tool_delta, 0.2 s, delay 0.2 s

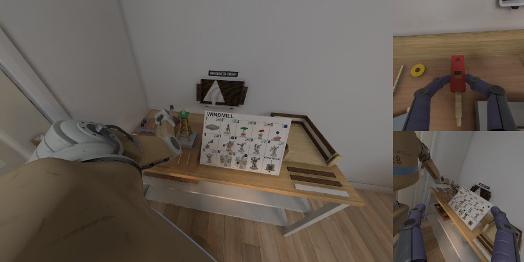R 443 268 -34, -63 7 77, 73 -30 62, 126, tips 0 -74 146, 0 74 147. L -151 564 750, 13 70 71, 98 0 -19, 22, tips 0 18 145, 0 -20 146. Base. Head 48 41. Camera 635, 0 66 75, 100 0 0

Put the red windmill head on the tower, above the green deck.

R500500500500500500500 L563502415486506504485t500479491i500531485 B500500500
